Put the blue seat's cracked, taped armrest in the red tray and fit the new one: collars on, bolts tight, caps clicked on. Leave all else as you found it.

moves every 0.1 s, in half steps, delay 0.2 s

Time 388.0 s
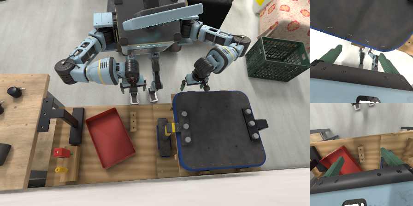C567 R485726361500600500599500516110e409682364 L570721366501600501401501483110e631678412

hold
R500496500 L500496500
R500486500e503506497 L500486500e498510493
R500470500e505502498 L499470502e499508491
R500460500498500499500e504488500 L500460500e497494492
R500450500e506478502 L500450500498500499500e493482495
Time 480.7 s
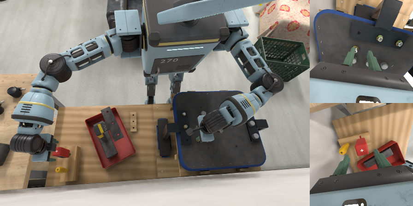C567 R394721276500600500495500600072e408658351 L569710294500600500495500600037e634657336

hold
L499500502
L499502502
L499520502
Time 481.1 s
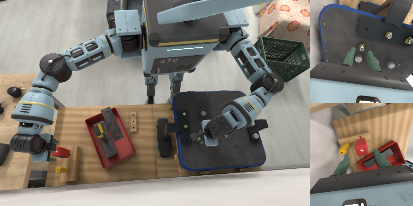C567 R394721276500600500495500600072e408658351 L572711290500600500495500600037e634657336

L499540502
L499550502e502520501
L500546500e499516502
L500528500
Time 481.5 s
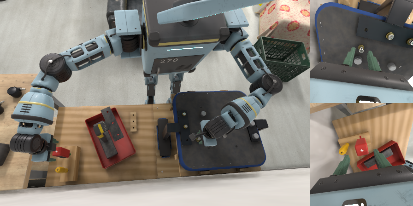C567 R394721276500600500495500600072e408658351 L571715291500600500495500600037e634660336

hold
hold
L500500500500500500463
hold
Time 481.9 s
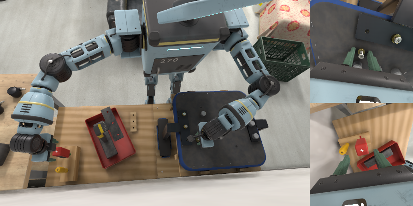C567 R394721276500600500495500600072e408658351 L571721291500600500495500600037e634662336

hold
hold
L500496500
L500480500
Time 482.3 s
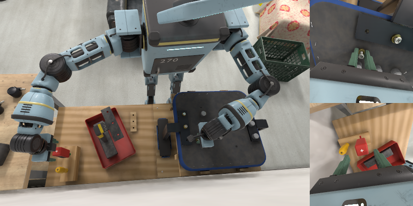C567 R394721276500600500495500600072e408658351 L571721291500600500495500600019e634662336

L500464500
L500456500
L495458502
L472464500
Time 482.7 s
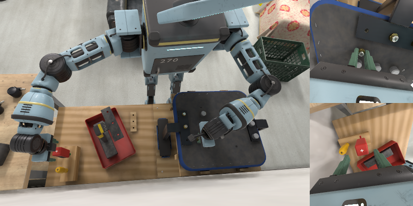C567 R394721276500600500495500600072e408658351 L571717291500600500495500600019e634660336

L446472496
L433492495
L437506497
L462510498
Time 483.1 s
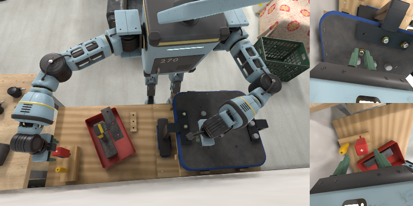C567 R394721276500600500495500600072e408658351 L566710291500600500495500600019e629657334

hold
hold
hold
hold
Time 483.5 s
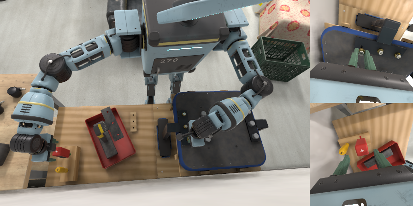C567 R394721276500600500495500600072e408658351 L557711290500600500495500600019e622657332

hold
R497528501501500498500 L498512499e500500500
R495554502 L498524499e500506500
R496564500501502498500 L498528499e500512500
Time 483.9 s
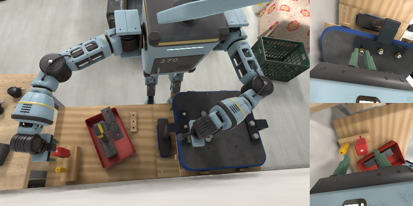C567 R394721276500600500495500600072e408658351 L557711290500600500495500600019e622657332

R498556499 L500526500
R500554500 L502524501
R500556500 L502524501500500500518
R502556501 L500516500
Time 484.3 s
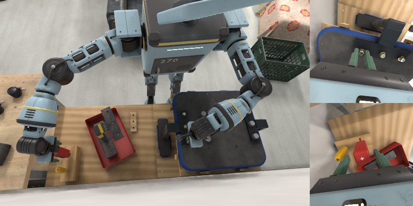C567 R393733276502600500496500600072e410662349 L557716290500600500495500600019e622660332

R500552500
R500532500
hold
hold
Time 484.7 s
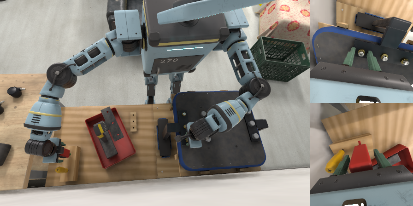C567 R393745276501600500496500600072e412667347 L557720290500600500495500600037e622661332

R500498500500500500460
R498500499500500500460
R498500499500500500460
R500500500500500500460
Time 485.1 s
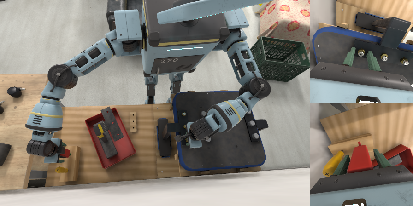C567 R393746276501600500495500600065e412667347 L557719290500600500495500600037e622661332

R502500501500500500490
R502500501500500500490
R500500500500500500490
hold
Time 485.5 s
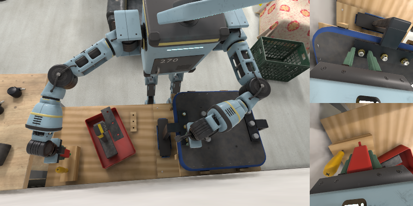C567 R393746276501600500495500600042e412667347 L557719290500600500495500600037e622661332

L500494500
L500468500
R500494500 L506444502
R500468500 L538454519
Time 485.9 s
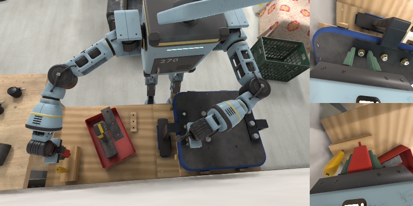C567 R393746276501600500495500600042e412667347 L557719290500600500495500600037e622661332

R500436500 L572478536e581486523
R502418501 L591492546e597492533
R504414501 L593494547e596494540
R514412503500498500500 L591494546
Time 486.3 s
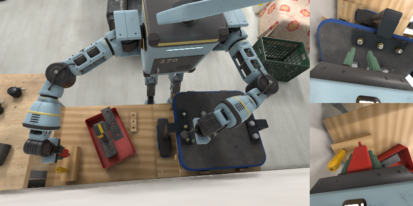C567 R393740276502600500495500600042e411665348 L564711294500600500495500600037e631657335

R528412506501496498500e486466525 L591494546
R551414513500494500500 L591492546
R567416520500494500500 L591494546
R575422523502494501500 L591496548
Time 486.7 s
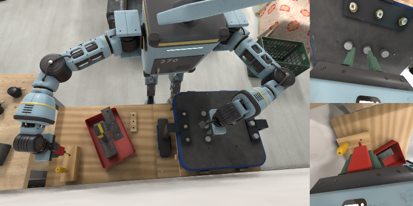C567 R396722277501600500494500600042e407658353 L584709304500600500495500600037e651656344

R577424522503494499500 L584494543
R579426522501492498500 L552496527
R579426522500492500500 L518498509
R580428520500494500500
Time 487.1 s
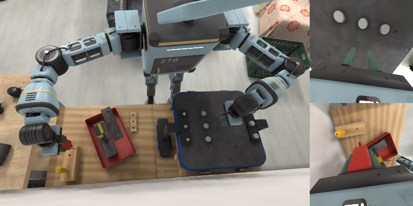C567 R411704281501600500490500599042e405654358 L604708314500600500495500600037e667656359

R582430521501492498500
R589438524501492498500e508480486
R596446524502492501500e512478479 Le500494500
R601460527502490501500e514484475
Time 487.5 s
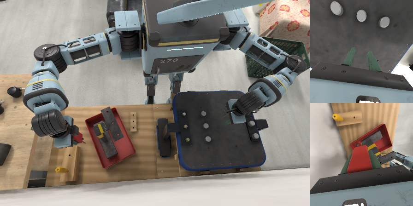C567 R428689286501600500484501599042e405651358 L606707315500600500495500600037e668656360

R605470528501490498500e517484472
R606486531503490499500
R607488529501490498500
R607498529501490498500
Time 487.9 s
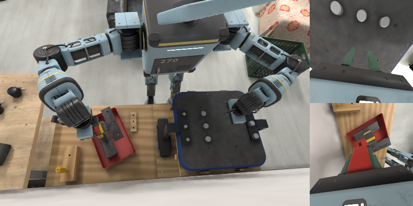C567 R450680292500600500478500598042e408648353 L606708315500600501495500600037e668656360

R609496529500490500500
R609496529500490500500e544482448
R608496531501490498500e547478450 L500500500
R606496531501490498500e554478448
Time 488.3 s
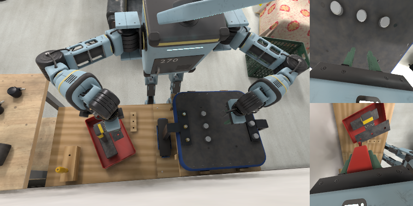C567 R472679298500600500471500596042e414645344 L606707315500600500495500600037e668656360

R606496531503490499500e562480445
R607496529502492501500e569480445
R607496529500492500500e577482446
R606494531500490500500e581476452
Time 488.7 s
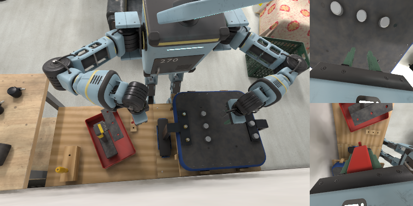C567 R495678305500600500464500593042e426641333 L606707315500600500495500600037e668655360

R604496530501490498500e586480456
R606494531501490498500e590478462
R604496530500490500500
R606496531498490499500
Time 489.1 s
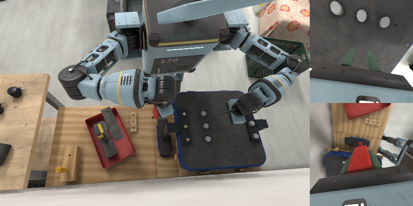C567 R519677311500600500457500590042e444636322 L606707315500600500495500600037e668655360

R606498531500490500500
R604498530500490500500
R597496527501492498500e595486494
R560496517
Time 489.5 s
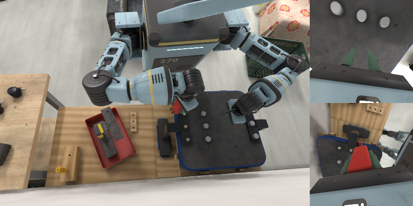C567 R542677318499600500451500587042e466633316 L606707315500600500495500600037e668655360

R521498506
hold
hold
hold
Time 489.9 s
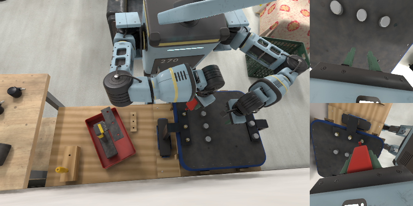C567 R556677322500600500448500585042e479631315 L606707315500600500495500600037e668656360

hold
L502500501
L504500501
hold
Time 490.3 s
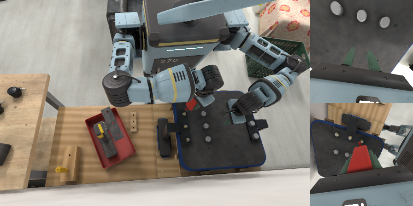C567 R555677322500600500448500585042e479631315 L606707315500600500495500600037e668656360

hold
hold
R499506504500498500500
R499514508
R499522508
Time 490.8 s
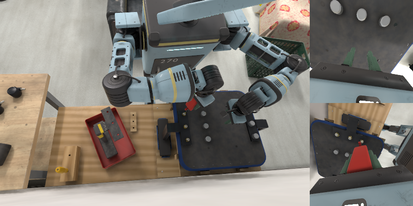C567 R555677322500600500448500585042e479631315 L606707315500600500495500600037e669656361

R499524504
R500516500
hold
hold
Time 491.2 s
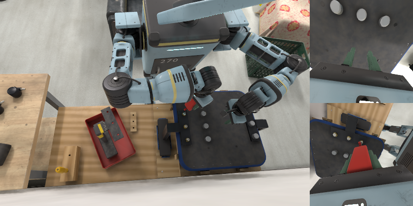C567 R555680323500600500447500585042e479633314 L606707315500600500495500600037e669656361

hold
hold
R500512500500500500500
hold
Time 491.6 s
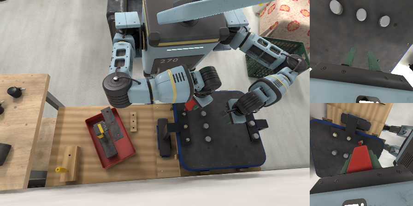C567 R555681323500600500447500585042e479633314 L606708315500600500495500600037e669656361

R500510500
R500510500
R500510500 L501500498
R500512500
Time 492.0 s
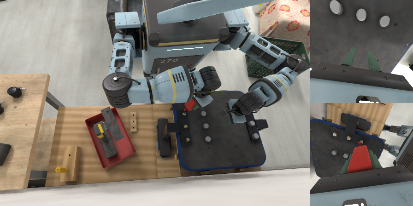C567 R555681323500600500447500585042e479633314 L606707315500600500495500600037e669656361

hold
hold
R500512500
hold
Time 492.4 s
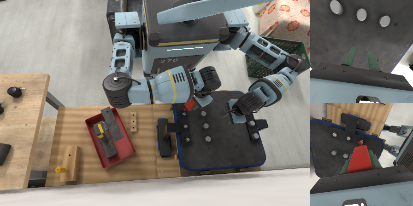C567 R555681323500600500447500585042e479633314 L606707315500600500495500600037e669656361

R500512500
R500512500
hold
R500512500
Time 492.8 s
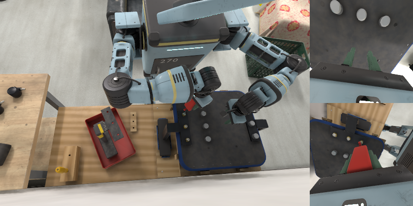C567 R555681323500600500447500585042e479633314 L606707315500600500495500600037e669656361

R500512500
R500512500
R500512500
hold
